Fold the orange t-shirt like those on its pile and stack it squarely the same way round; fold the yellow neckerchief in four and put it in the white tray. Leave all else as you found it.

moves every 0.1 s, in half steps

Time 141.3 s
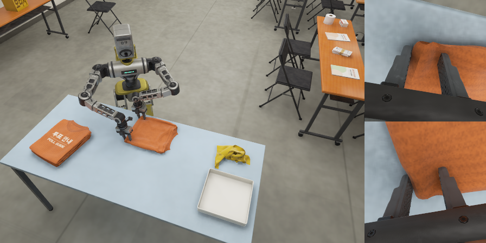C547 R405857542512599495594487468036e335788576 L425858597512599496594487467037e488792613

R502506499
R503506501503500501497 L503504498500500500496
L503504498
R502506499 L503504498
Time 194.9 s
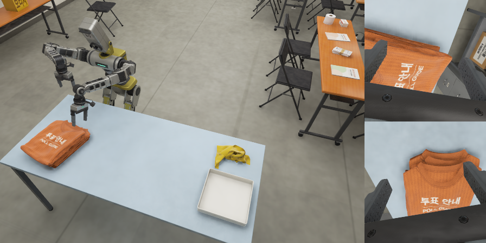C547 R299781595498600493596501472099e260741659 L339791518486591460470458414099e397753594

B557500500
B552500500
B543500500
B530500499
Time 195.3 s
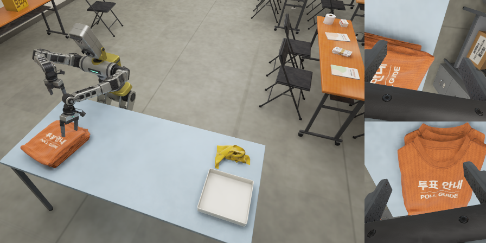C547 R291782575498600494596500472099e251741638 L330792498486591460470458414099e388753574

B514500500
hold
hold
hold
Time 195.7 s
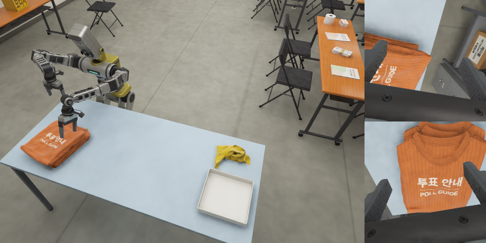C547 R290781574498600493596500472099e250741635 L330791498486591460470458414099e387753570

hold
hold
hold
R508516502498502501500 L488510514502514496500
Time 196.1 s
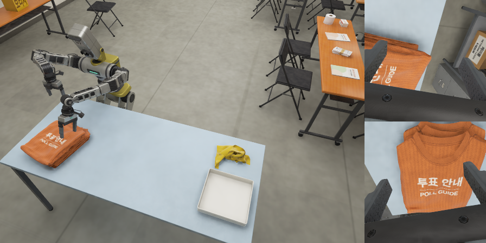C547 R290782574498600493596500472099e250741635 L330791498486591460469458415099e387753570

R515532505497504502500 L477520528502530492500
R518538506494504501500 L472526535504536491500
R518538506494504501500 L472524535504534491500
R518538506494504501500 L472524535504534491500
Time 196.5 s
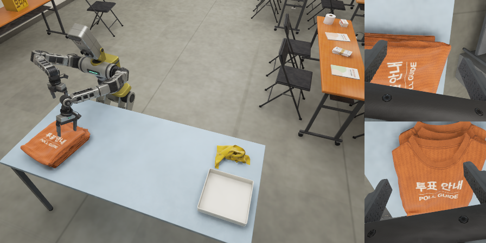C547 R294790575496599490595501469099e248742635 L324797505483593467446463425099e387755570

R518538506495504503500 L471524534504536491500
R519536507495504503500 L474524534504536491500
R520538506494504501500 L472526535504536491500
R518538506496504500500 L472526535504534491500e486504499
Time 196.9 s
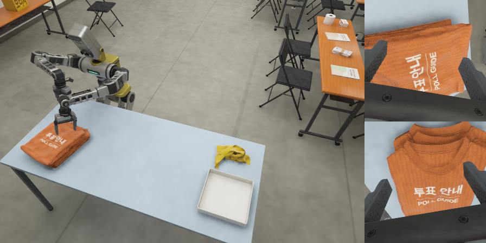C547 R298798577494599485594501466099e248743634 L318802512482595474425470441099e386757569

R518538506496504500500e506500494 L471524534504534491500e482502501
R518536506494504501500 L474522534504534491500
R518536506495506503500 L475524536504534491500
R519538505495506503500 L474524534504536491500
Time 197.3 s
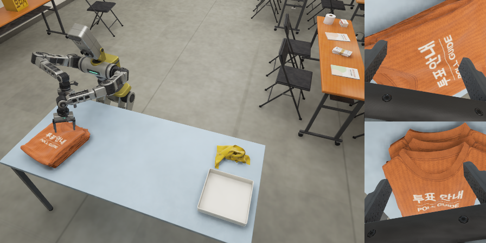C547 R302806578491598482593501462099e250744632 L312807520483597481411477462099e383758569

R518538506494504501500 L473524533504536491500
R518536506494504501500 L474524534504534491500
R518536506494504501500 L474524534504534491500
R519538507497504502500 L476526533504534491500
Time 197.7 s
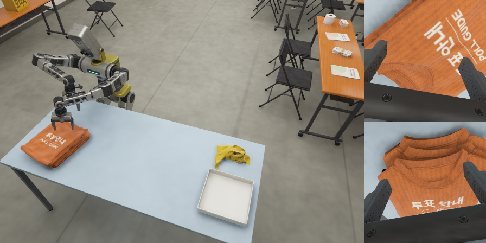C547 R306814579490597478591501459099e252745630 L306812527486598488402484486099e378761569

R519538507497504502500 L476524533504534491500
R518536506494504501500 L474524534504536491500e468506505
R518536506494504501500 L474524534504536491500
R518536506495504503500 L476522533504534491500
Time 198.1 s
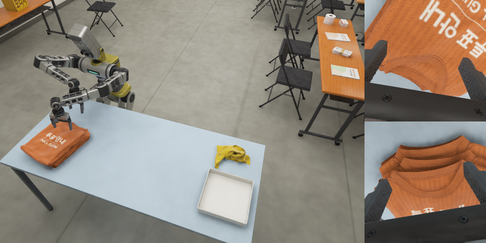C547 R310822581487596475590501456099e255747627 L301818534490599494401491512099e372763570

R519536505495504503500 L476524533503534489500
R518538506494504501500e523504484 L476524533503534489500
R518538506494504501500e524502485 L474524534504534491500
R518536506494504501500 L475522532504534491500
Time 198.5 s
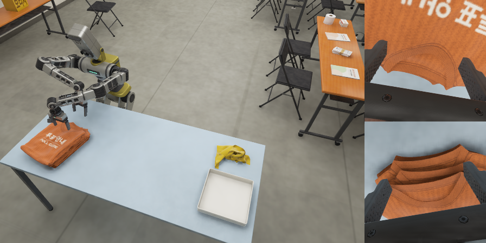C547 R313830582485595471589500454099e260748623 L295823541497600498407498536099e364766571

R518538506496504500500 L476524531504534491500
R507542500 L484526519501522495500
R500546496 L492528510
R497548490 L495530503
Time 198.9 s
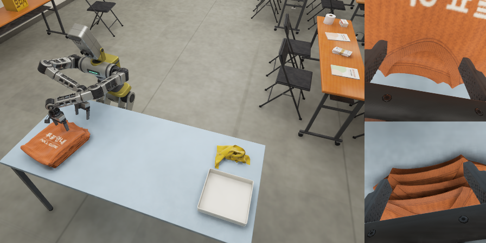C547 R315839582484594470588499452099e263752620 L292828545500600500412500548099e359770573

R497548490 L495530503
R495548491 L495530503
R495546491 L495530503
R495548491 L494528501e492508502
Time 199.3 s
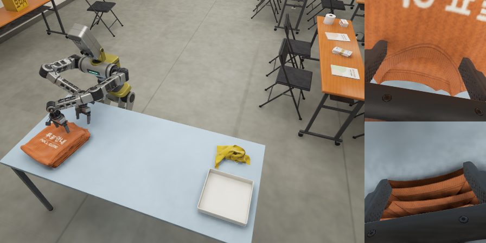C547 R314850580484594470588499452099e265758617 L291835546500600500412500548099e358773573

R496544493 L497526502
R497528495 L498516501
hold
R500500500498500501500
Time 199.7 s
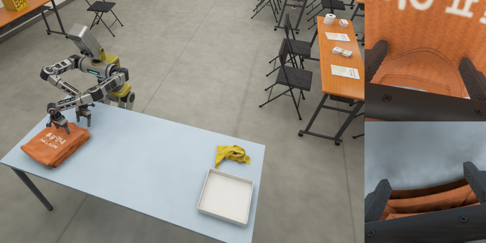C547 R313855579484594470588499452099e265762615 L291838546500600500412500548099e357774573

hold
hold
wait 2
L499500503
R501498502
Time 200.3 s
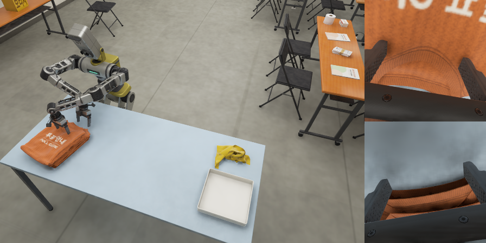C547 R313855579484594470588500452099e266762615 L291838546500600500412500548099e357774573

hold
hold
hold
L501514502
L501526502
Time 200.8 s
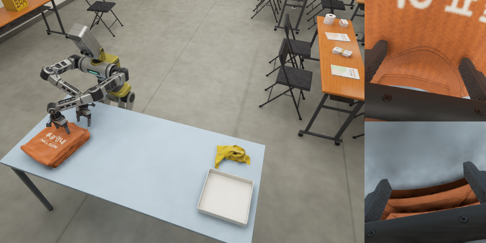C547 R313854579484594470588500452099e266762615 L291838546500600499412500548099e357775573

L500522500
hold
hold
hold
L500504500
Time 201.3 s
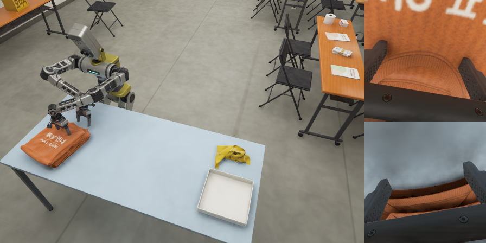C547 R313854579484594470588500452099e266762615 L291841546500600499412500548099e357776573

hold
L500504500
hold
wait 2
L500504500
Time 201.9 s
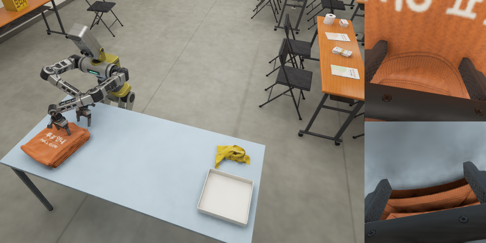C547 R313854579484594470588500452099e266762615 L291841546500600499412500548099e357776573

L500506500
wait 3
L500506500
hold
L500506500
hold
L500506500502500499500
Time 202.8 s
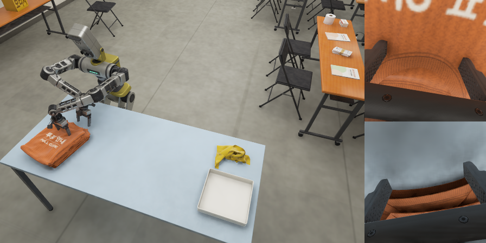C547 R313854579484594470588500452099e266762615 L291842546500600499412500548099e357777573

hold
hold
hold
L503506501
L505506504
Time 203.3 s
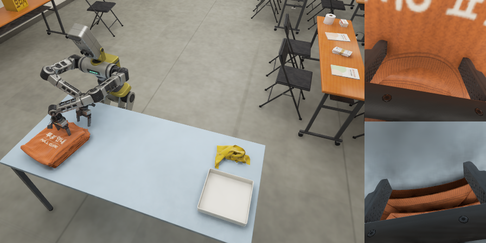C547 R313854579484594470588500452099e266762615 L291842546500600500412500548099e357777573

L506506506
L507504508
L507504508502498499500
L507504508
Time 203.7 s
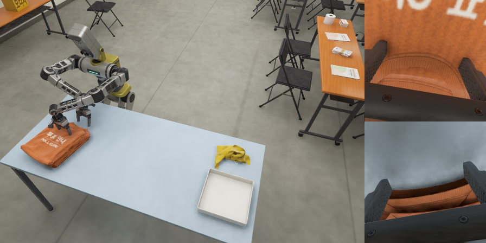C547 R313854579484594470588500452099e266762615 L292842547500600500412500547099e359776572

L507504508
L506502506
L505502504
hold
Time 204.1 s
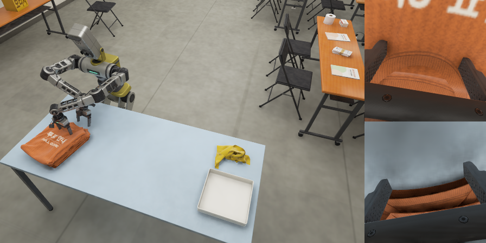C547 R313854579484594470588500452099e266762615 L293842548500600500412500547099e360776571

hold
hold
L499504498
L496504498
L495502496500500500500
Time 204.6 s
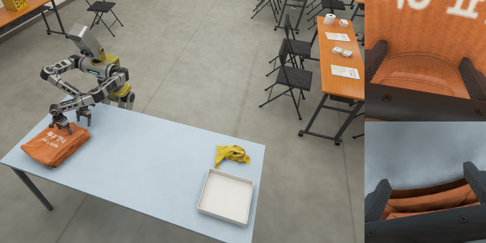C547 R313854579484594470588500452099e266762615 L292842548500600500412500547099e360776572

L494502494
L494502494
L494502494
L494502494
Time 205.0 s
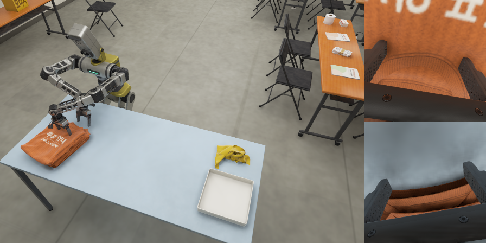C547 R313854579484594470588500452099e266762615 L292842547500600500412500547099e358777572

L494500494501500502492
L499488498503500501500
L503476505505500497495
L507466508505500497500
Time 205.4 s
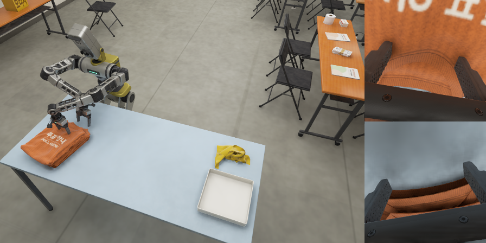C547 R313854579484594470588500452099e266762615 L292839547501600502412500548087e357776573

L510466513507500496490
L522480529515500491488e504486500
L532496549527500486486e506496499
L539502556530500484500
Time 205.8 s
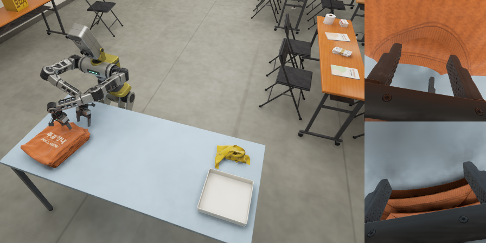C547 R313854579484594470588500452099e266762615 L297835555508598516412500548063e359774572

L541504559532500483487
L541502559531500481500
L538504554527500483500
L525516537517500490500
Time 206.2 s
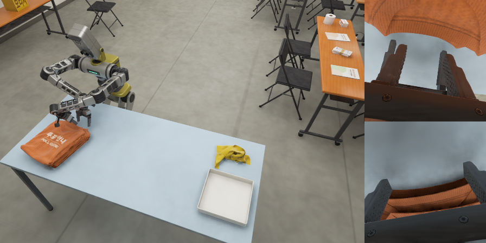C547 R313854579484594470588500452099e266762615 L305836566520591535412500548050e361777571

L510530517
L505536509502500499500
L503534505e502514499
L502522503e498502501
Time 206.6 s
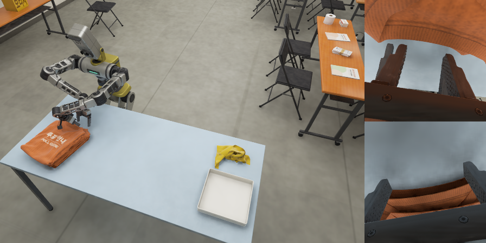C547 R313854579484594470588500452099e266762615 L306843568520591537412500548050e362781570

Le498496501
hold
hold
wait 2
L500504500
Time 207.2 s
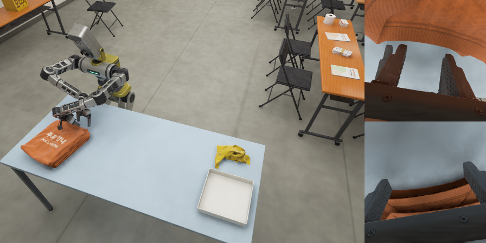C547 R313854579484594470588500452099e266762615 L306843568520591537412500548050e362780570

L500506500
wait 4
L500506500
hold
L500508500
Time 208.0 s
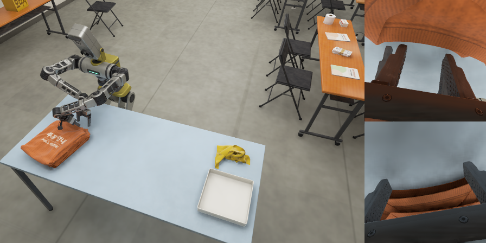C547 R313854579484594470588500452099e266762615 L306844568520591537412500548050e362781570

hold
hold
L500506500500500500500
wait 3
L500508500
L504510502
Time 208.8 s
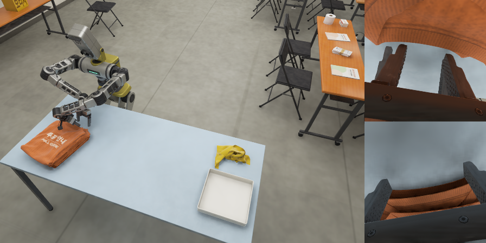C547 R313854579484594470588500452099e266762615 L306844568520591537412500548050e362781570

L505510504
L506508506
L507506508
L510506508
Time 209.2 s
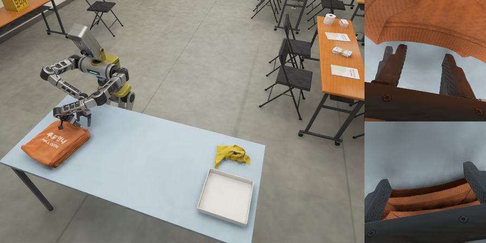C547 R313854579484594470588500452099e266762615 L306844569520591536412500548050e363781570

L511506510
L509506511
L508504509
L506506506
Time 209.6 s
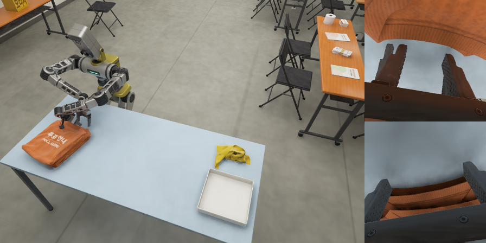C547 R313854579484594470588500452099e266762615 L308844570520591536412500548050e365780569

L505506504
hold
hold
hold
hold
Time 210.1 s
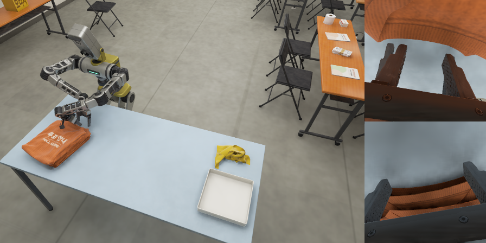C547 R313854579484594470588500452099e266762615 L308845571520591537412500548050e365780569

hold
hold
hold
hold
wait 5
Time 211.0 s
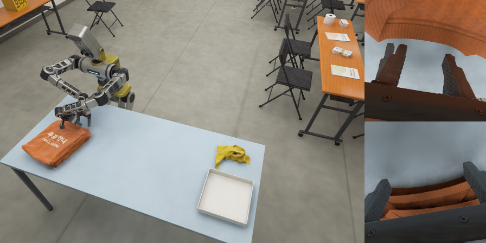C547 R313854579484594470588500452099e266762615 L308845571520591537412500548050e365781569

hold
hold
hold
hold
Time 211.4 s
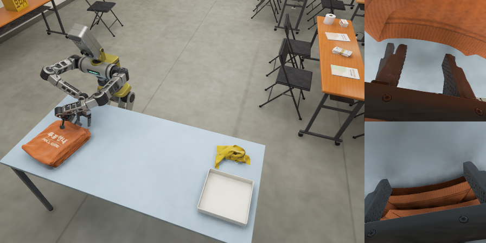C547 R313854579484594470588500452099e266762615 L308845571520591537412500548050e365781569

hold
hold
hold
hold
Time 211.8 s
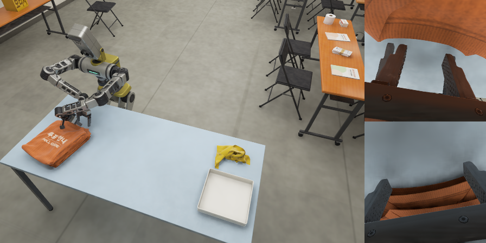C547 R313854579484594470588500452099e266762615 L308845571520591537412500548050e366781569

hold
hold
hold
hold
hold
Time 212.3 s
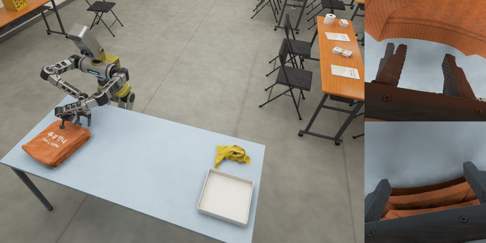C547 R313854579484594470588500452099e266762615 L308845571520591537412500548050e365781569

R502496503 L500490500498500501500
R504492507 L499476498495500503500
R505490509 L498464497493500504500
R502486511502500499496 L500462493493500504500
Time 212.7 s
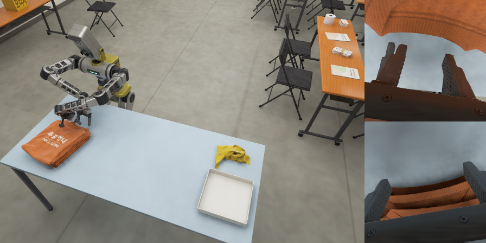C547 R314853580484594470588500452099e266761616 L308841571519592534412500548050e367778569

R485474521499500491500 L512464477492500510500
R464460533498500485492 L520466460492500517503
R456452539497500480500e418462557 L525468452491498520500e560476487
R456450539499500479489 L525470449489498521500e558474491
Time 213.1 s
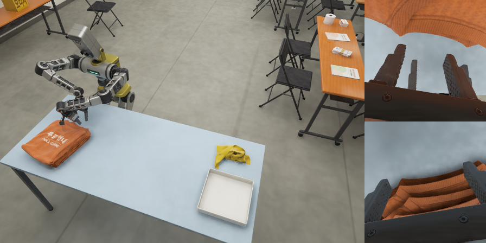C547 R308845586493595469587491452099e253755623 L312833563509595528412494547053e376773567

R456452539499500479500 L525470449489500521500e559484492
R454456535497498480496 L525470449491500520503e555492495
R441470515498496478500 L526482454493498516500e547496497
R427488495499496475496 L525494457496498512500
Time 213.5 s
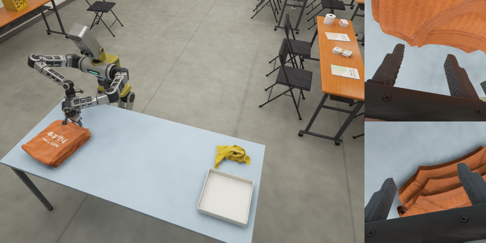C547 R297836593509594467586476454084e235753641 L318828553495598522413485547056e388771565

R420496483499496475500 L525500457496498509500
R419498482499494475497 L525500457497498511500
R419496482497494476500 L525502457497498511500
R419496482497494476496 L525502457497498511503
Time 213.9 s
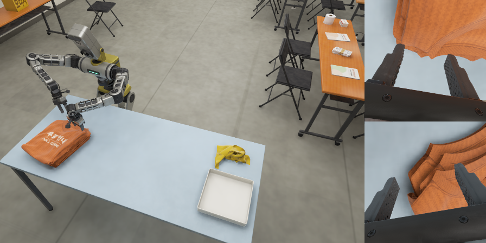C547 R280835589528590467581460458077e221763660 L323828544487597519414479547056e395772565

R420494483499494475500 L523500458496498509500
R420494483499494475496 L523500458496498509504
R420494483497494476500 L525500457497498511500
R420496483497494476497 L526500458497498511500e519502500
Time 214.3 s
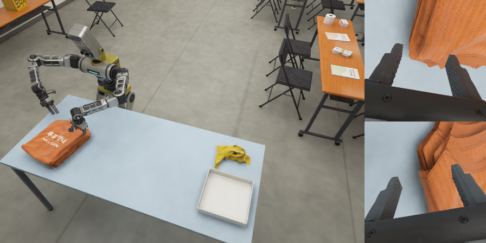C547 R263834585545583467573444461069e216772670 L328828535479596517415474546060e400775566

R420494483497494476500 L526500458497498511500
R425494485497494476500 L523500460496498509500
R452496490498496485500 L515502475
hold
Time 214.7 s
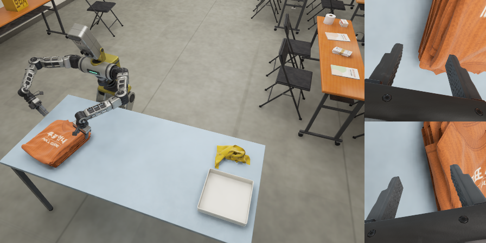C547 R248833582559574468565433465066e215778671 L333828527473595514416469545060e403775566

hold
L500500500
hold
R501504497499500498512 L497502502500500500497
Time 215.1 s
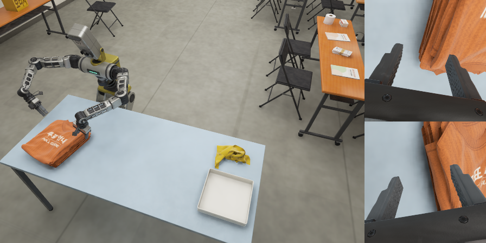C547 R248833582559574468565433465066e215778670 L333828527473595514416470545060e403775566

R504518488494500490500 L483514515497500495500
R510534478490500480524 L468528529493500488496
R511538475488500477500e504556488 L465530531493500485500
R510532478489500481500e506576494 L470526528494500487500
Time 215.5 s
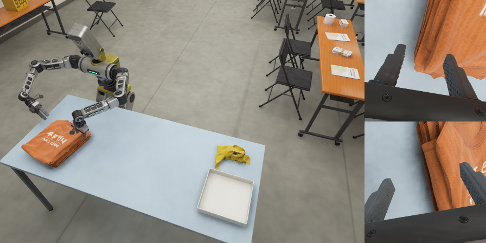C547 R250838578568564464557423469090e216785668 L328832531480597511414477546053e399775565

R507528481491500485500e511586498 L474524523494500490500
R519524481494502490500e511564491 L480524517
R531520479 L483524510499500498500
R541516475 L486524508
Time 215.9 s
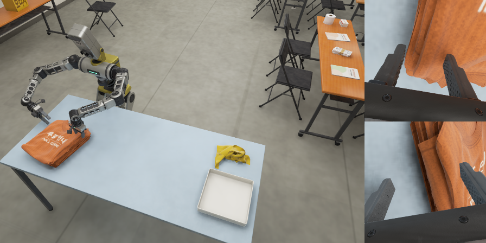C547 R254843574572557461550418472090e218798666 L323837535485598508414482547053e395777565

R539516479 L488522507e487504498
R523510488 L491514505
hold
R500500500
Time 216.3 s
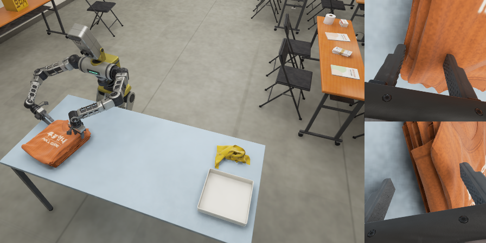C547 R259846571572557461550418472090e219799663 L321840536485598508413482547053e393777565

hold
R502500499499500498510
R512496493493500488500 L500506500
R522494487488500479500e515554502 L500510500
R527496486491500485500e518554499 L500510500
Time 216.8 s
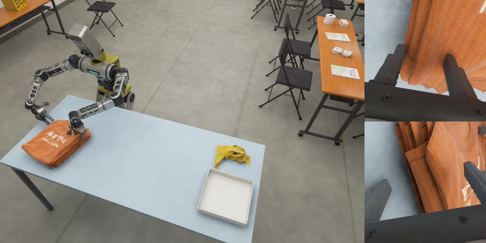C547 R262845569576550458544413476100e220804663 L321841536485598509413482547053e393778565

R525500487 L500506500
R526498484499500498500 L500504500
R526500484 L498504501
R526502484 L498504501
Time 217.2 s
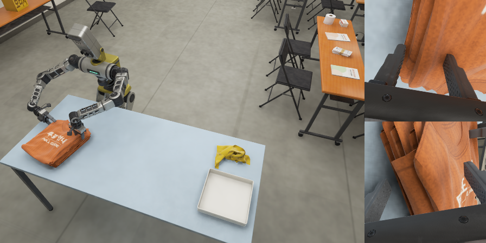C547 R267845567578547458541412478100e223808661 L321842536485598509413482547053e393778565

R525500487 L500504500
R516500492
L500502500
hold
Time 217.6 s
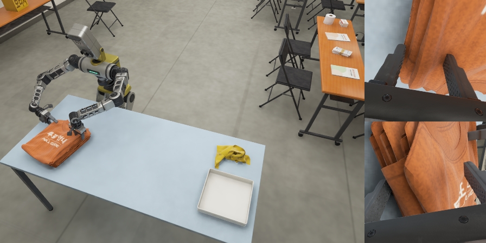C547 R270845565577547458541412477100e223808659 L321843536484598509414482547053e393778565

hold
R500498500 L500504500501500502500
R500496500500500500497 L500506500503500505500
R499494498
R499496498 L500506500501500502495
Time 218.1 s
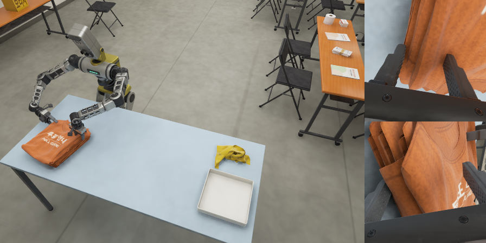C547 R270844565577547458541412478097e223808659 L321843536482598510414479547053e394779565

R498496501 L498506501
R498496501500500500496
R497496502 L498504501
R495496503500500500496 L498504501500500500493
